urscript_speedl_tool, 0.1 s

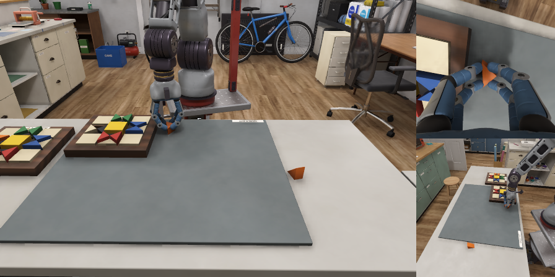R -130 405 793, 0 100 -1, 97 0 23, 7, tips 18 -12 146, 18 11 146, -18 11 146, -18 -12 146. Camera 443, 0 50 86, 100 0 0

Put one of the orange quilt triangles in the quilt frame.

speedl(in_tool([-0.002, -0.005, -0.065, 0.00, 0.00, 0.00]), a=5)
rq_move(255)
set_thumb([0.000, 0.000, 0.000])
set_index([0.000, 0.000, 0.000])
set_middle([0.000, 0.000, 0.000])
set_ring([0.000, 0.000, 0.000])
